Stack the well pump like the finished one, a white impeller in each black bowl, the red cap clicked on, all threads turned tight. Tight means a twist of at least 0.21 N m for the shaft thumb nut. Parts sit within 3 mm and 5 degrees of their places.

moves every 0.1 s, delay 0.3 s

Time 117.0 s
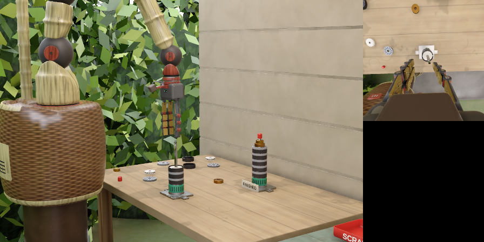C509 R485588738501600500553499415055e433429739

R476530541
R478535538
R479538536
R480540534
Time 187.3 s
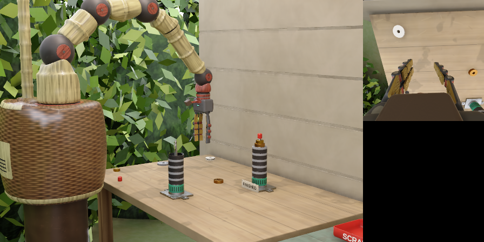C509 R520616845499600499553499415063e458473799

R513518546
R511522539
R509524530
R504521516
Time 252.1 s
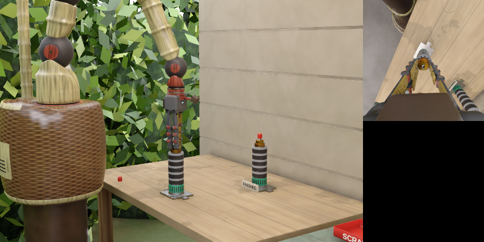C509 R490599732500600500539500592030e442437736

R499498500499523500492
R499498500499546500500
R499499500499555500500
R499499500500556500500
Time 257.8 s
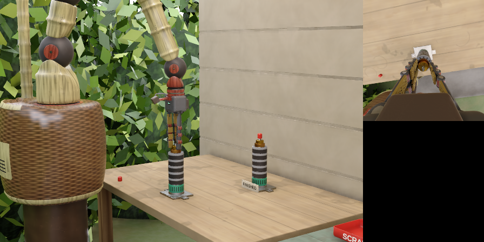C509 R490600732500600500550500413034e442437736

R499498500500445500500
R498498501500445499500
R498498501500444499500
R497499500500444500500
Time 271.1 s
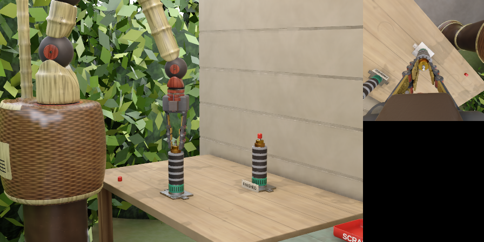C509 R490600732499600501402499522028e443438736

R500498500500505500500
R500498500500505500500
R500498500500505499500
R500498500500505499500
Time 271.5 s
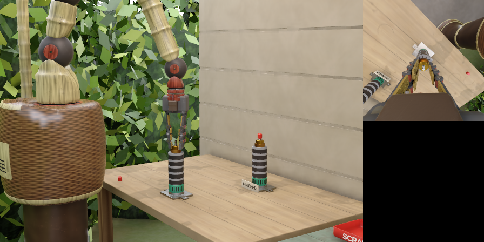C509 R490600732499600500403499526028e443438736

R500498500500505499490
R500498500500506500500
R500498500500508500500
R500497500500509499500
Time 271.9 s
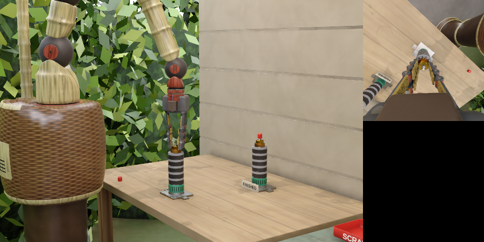C509 R490600732499600500405499531028e443438736

R501497500500509499500
R501497500500510499500
R501497501500511500504
R501498501500511499500
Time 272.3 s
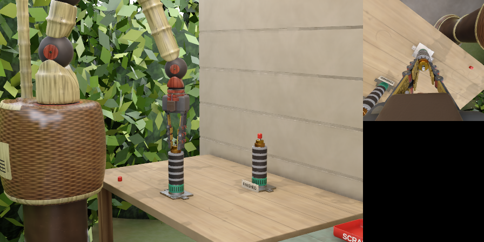C509 R489600732499600500408499540027e443438736

R501498500500508499500
R501498500500506499500
R501498500500505500500
R501498500500504500500
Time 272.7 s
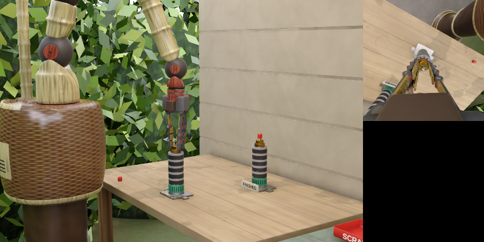C509 R489600732499600500414499551027e443438736

R501498500500504499500
R501498500500505499500
R501498500500507499500
R501498500500508499500
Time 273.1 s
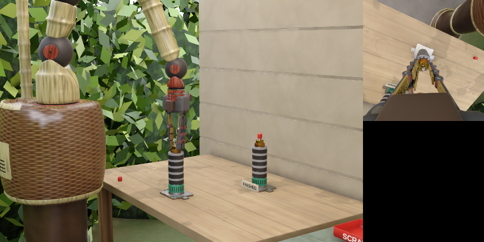C509 R489600732499600500417499556027e443438736

R500497500500506499500
hold
hold
R500497500500509500500
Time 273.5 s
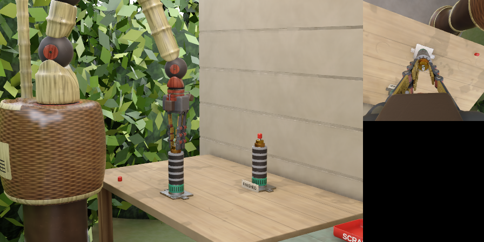C509 R490600732499600500422499563027e443438736

R500497500500517500500
R500498500499520499500
R499498500499520499500
R499498500500520500500
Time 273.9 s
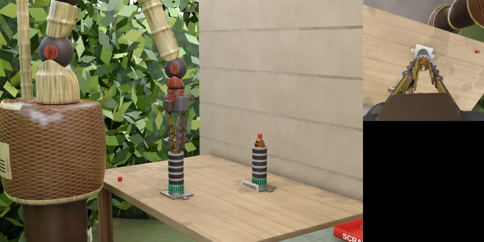C509 R490600732499600501426499567027e443438736

R498498500500500500500
hold
hold
hold
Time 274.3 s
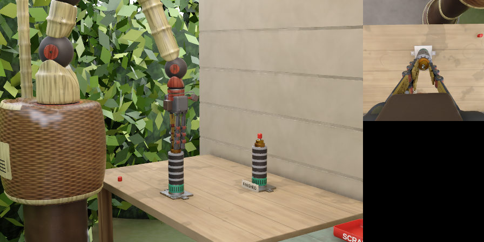C509 R490600732500600500448500585028e443438736

hold
R499498500500500500510
R499498500500500500507
hold
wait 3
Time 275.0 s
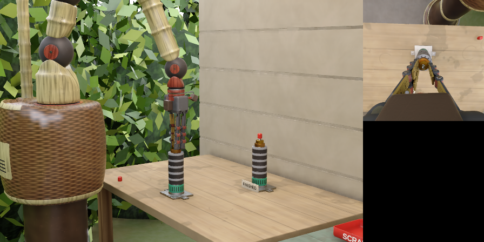C509 R490600732500600500442500581027e443438736

hold
R498499501500487500500
R498499501500466500500
R498499500500453500500
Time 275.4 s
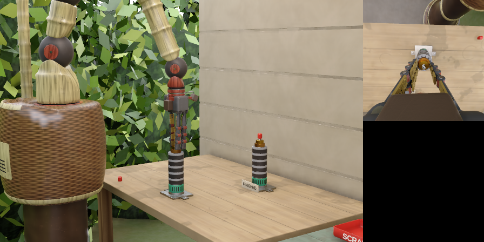C509 R490600732500600500442500581035e443438736

R498498500500449499500
R498498500501448500500
R498498500501448500500
R499498500500449500500
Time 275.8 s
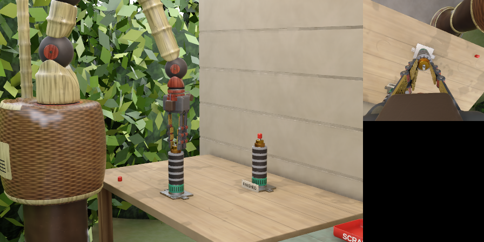C509 R490600732500600500414500551034e443438736

R499498500500449500488
R499499500500448500500
R499499500501448500500
R498498500501462500500
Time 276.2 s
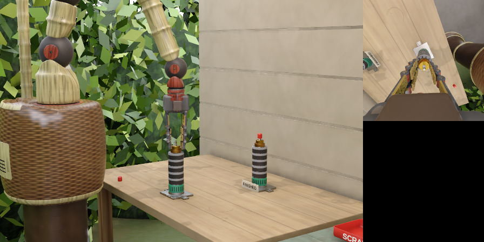C509 R490600732500600500403500477034e442438736

R499498500500482499500
hold
hold
R502498502500505500492
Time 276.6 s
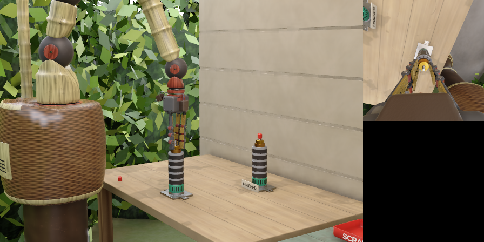C509 R489600732499600500440500420028e443438736

R502498502500509499500
R501498501500510499500
R502498501500510499500
R502497501500511499504
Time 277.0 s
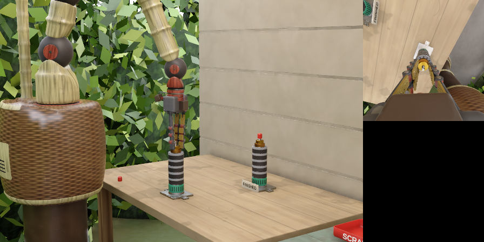C509 R489600731499600500442499418027e443438736

R502497501500511499500
R502497501500511499500
R502498501500511499500
R502498500500510498500
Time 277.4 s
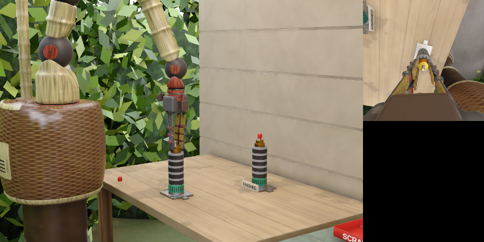C509 R489600732499600500432499427027e443438736

R502498500500510498500
R502497500500511499500
R502497500500511499500
R501497501500509499500
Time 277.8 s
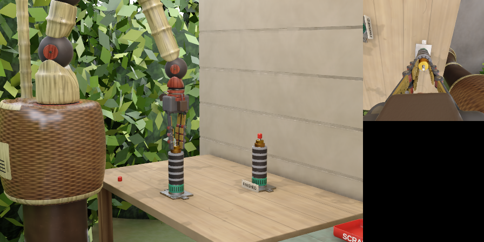C509 R489600732499600500422499437027e443438736

R501497501500507499500
R501498501500505499500
R501498501500505499500
R501497502500504499500
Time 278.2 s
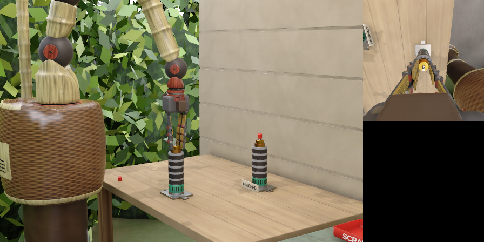C509 R490600732499600500415499447028e443438736

R501497502500505499500
R501498502500507499500
R501498502500509499500
R501498502501508499500
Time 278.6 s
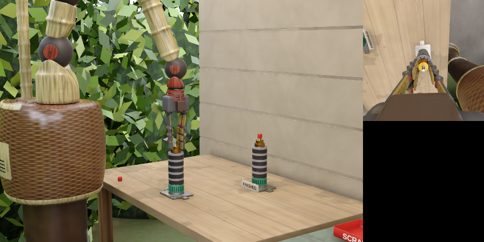C509 R490600731499600500413499452027e443438736

R501497502501506499500
R501497502500505499500
R501497502500504499500
R501497502501504499500
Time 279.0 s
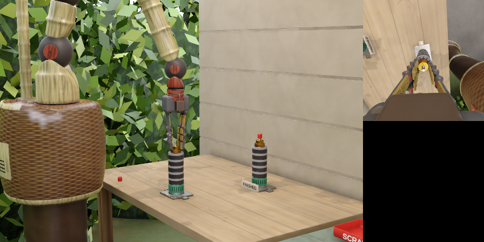C509 R489600731499600500408499460027e443438736

R501497502501505499500
R501497502500507499500
R501498502500509499500
R502498501500511499500
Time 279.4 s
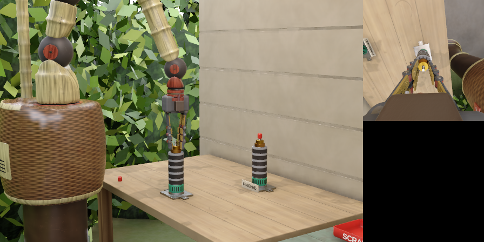C509 R489600731499600500407499464027e443438736

R502498501501511499500
R502497501501511499500
R502497501500511499500
R502497501500511499500
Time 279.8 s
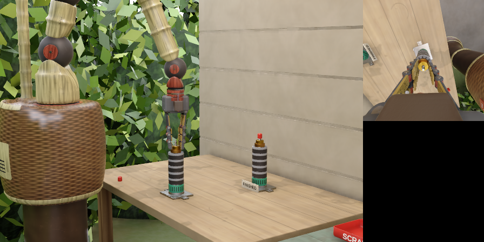C509 R489600732499600500403499474028e443438736

R502498501500510499500
R502498500500510499500
R501497500500511499500
R501497500500511499500
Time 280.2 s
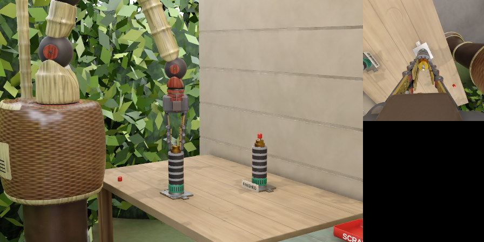C509 R489600732499600500401499488027e443438736

R501497500500510499500
R501498500500510499500
R501498500500511499500
R501498500499511499500
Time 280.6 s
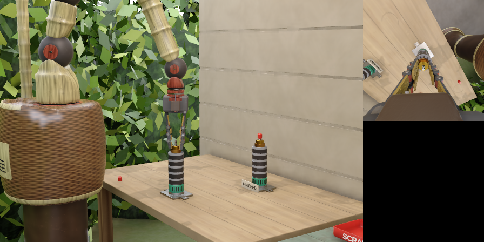C509 R489600732499600500400499502027e443438736

R501498499499510499500
R501498500500509500500
R501498500500507500500
R500498500500505499500
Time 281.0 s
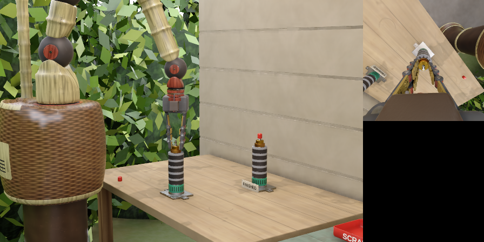C509 R490600732500600500401500515028e443438736

R500498500500505499500
R500498500500505499500
R500498500500505499500
R500498500500505499500
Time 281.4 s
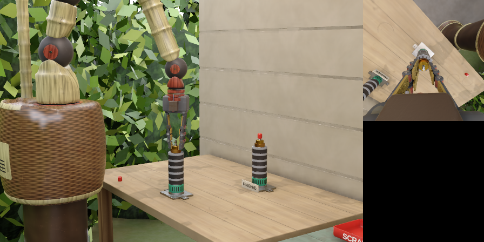C509 R490600732499600500403499523028e443438736

R500498500500505500500
R500498500500505500500
R500498500500505500500
R500498500500505499490
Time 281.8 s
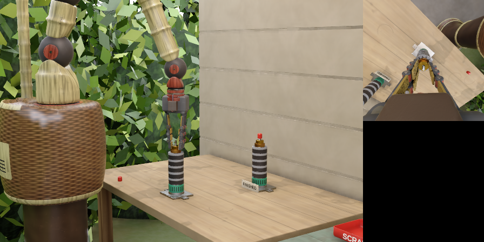C509 R490600732500600500404500527028e443438736

R500498500500506499500
R500497499500508500500
R500497499499510500500
R500497500499510499500
